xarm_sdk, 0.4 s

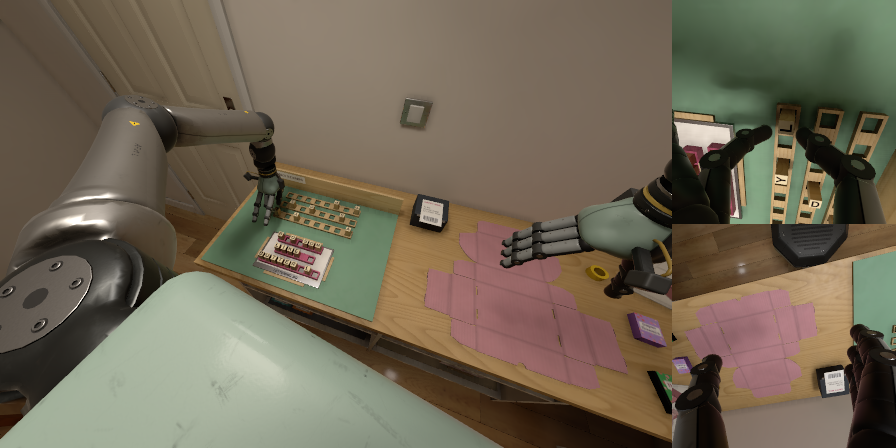R 436 -212 376, 0 0 -100, 0 100 0, 126, tips 0 -75 145, 23 74 147, 0 74 147, -23 74 147. L 521 512 71, -9 -1 -100, 99 14 -9, 24, tips 0 22 145, 23 -102 129, 0 -20 147, -23 -103 129. Base. Head 28 53. Camera 121 36 713, 53 28 -80, 47 -88 0
right.set_servo_cartesian([436.1, -211.5, 375.7, -180.0, -0.1, 180.0])
right.set_gripper_position(850)
right.move_thumb(0.0, -75.3, 145.1)
right.move_index(23.0, 73.6, 146.7)
right.move_middle(0.0, 73.6, 146.7)
right.move_ring(-23.0, 73.6, 146.7)
left.set_servo_cartesian([521.5, 512.0, 71.2, -174.8, 0.0, 98.3])
left.set_gripper_position(160)
left.move_thumb(0.0, 21.5, 145.2)
left.move_index(23.0, -102.4, 129.1)
left.move_middle(0.0, -19.9, 146.7)
left.move_ring(-23.0, -102.9, 129.0)
base.move(0.0, 0.0, 0.0)
head.move(27.9, 52.6)

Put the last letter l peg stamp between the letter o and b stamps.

right.set_servo_cartesian([436.2, -211.5, 375.6, -180.0, -0.2, 180.0])
left.set_servo_cartesian([522.3, 512.0, 61.5, -174.9, 0.0, 98.3])
left.set_gripper_position(152)
left.move_thumb(0.0, 21.0, 145.2)
left.move_index(23.0, -102.5, 129.0)
left.move_middle(0.0, -19.0, 146.7)
left.move_ring(-23.0, -102.1, 129.3)
base.move(-0.1, 0.1, 0.0)
